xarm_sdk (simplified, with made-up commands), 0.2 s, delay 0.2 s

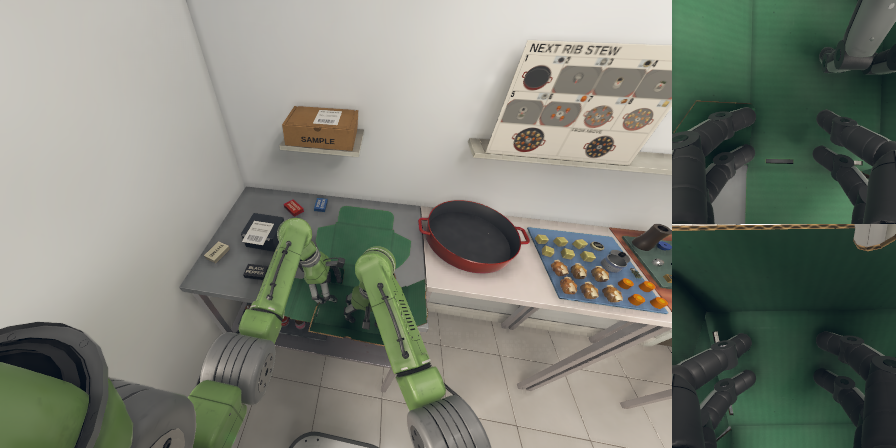R 457 -12 17, 1 1 -100, 0 100 1, 54, tips 18 -35 146, 18 35 147, -18 35 147, -18 -35 146. L 517 103 31, 0 -36 -93, -100 1 0, 51, tips 18 35 146, 18 -32 147, -18 -34 146, -18 35 147. Base. Camera 106 13 754, 68 12 -72, 18 -98 0
right.set_servo_cartesian([457.3, -11.8, 17.5, 179.5, 0.8, 180.0])
right.set_gripper_position(366)
right.move_thumb(18.4, -34.9, 146.4)
right.move_index(18.4, 35.4, 146.5)
right.move_middle(-18.4, 34.9, 146.5)
right.move_ring(-18.4, -34.6, 146.4)
left.set_servo_cartesian([517.4, 102.7, 30.7, 179.9, -21.1, -90.5])
left.set_gripper_position(343)
left.move_thumb(18.1, 34.9, 146.3)
left.move_index(18.4, -32.0, 146.5)
left.move_middle(-18.4, -34.4, 146.2)
left.move_ring(-18.4, 35.3, 146.6)
base.move(0.0, 0.0, 0.0)

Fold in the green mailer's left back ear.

right.set_servo_cartesian([454.1, -12.3, 0.8, 179.9, 0.0, 180.0])
right.set_gripper_position(414)
right.move_thumb(18.3, -34.7, 146.7)
right.move_index(18.4, 42.0, 148.9)
right.move_middle(-18.4, 35.0, 145.9)
right.move_ring(-18.4, -29.1, 146.7)
left.set_servo_cartesian([508.2, 105.0, 50.5, 180.1, -21.2, -90.5])
left.set_gripper_position(366)
left.move_thumb(19.0, 35.5, 146.3)
left.move_index(18.4, -34.8, 146.9)
left.move_middle(-18.4, -34.9, 146.3)
left.move_ring(-18.4, 36.0, 147.1)
base.move(0.0, -0.1, 0.0)
